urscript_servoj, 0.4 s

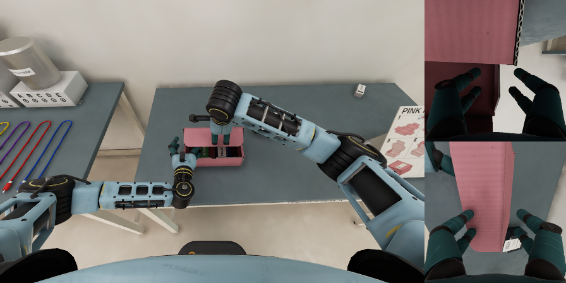R joints 58 19 -66 103 41 -100 68, 496 -25 1002, 37 0 -93, 93 1 37, 70, tips 19 -43 131, 19 43 131, -19 43 131, -19 -43 131. L joints 42 34 -98 105 -42 -83 21, 501 103 917, 98 5 -18, -6 100 -4, 54, tips 19 38 131, 19 -31 131, -19 -34 131, -19 33 131. Torso joints 774. Base. Head 0 55. Camera 126 0 1463, 57 0 -82, 0 -100 0
servoj([1.0181, 0.3332, -1.1577, 1.8025, 0.7190, -1.7395, 1.1850]) # right
rq_move(96) # right
set_thumb([0.019, -0.043, 0.131]) # right
set_index([0.019, 0.043, 0.131]) # right
set_middle([-0.019, 0.043, 0.131]) # right
set_ring([-0.019, -0.043, 0.131]) # right
servoj([0.7308, 0.5964, -1.7071, 1.8324, -0.7260, -1.4440, 0.3594]) # left
rq_move(133) # left
set_thumb([0.019, 0.038, 0.131]) # left
set_index([0.019, -0.031, 0.131]) # left
set_middle([-0.019, -0.034, 0.131]) # left
set_ring([-0.019, 0.033, 0.131]) # left
set_torso([0.774])
set_base([0.000, 0.000, 0.0000])
set_head([0.0013, 0.9603])

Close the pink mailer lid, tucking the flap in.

servoj([1.0196, 0.3313, -1.1581, 1.8005, 0.7184, -1.7403, 1.1845]) # right
rq_move(93) # right
set_thumb([0.019, -0.044, 0.132]) # right
servoj([0.7271, 0.8499, -1.7666, 2.0984, -0.7083, -1.4427, 0.3516]) # left
rq_move(122) # left
set_thumb([0.019, 0.037, 0.131]) # left
set_index([0.019, -0.037, 0.131]) # left
set_middle([-0.019, -0.037, 0.131]) # left
set_ring([-0.019, 0.037, 0.131]) # left
set_base([0.000, 0.000, 0.0002])
set_head([0.0034, 0.9587])
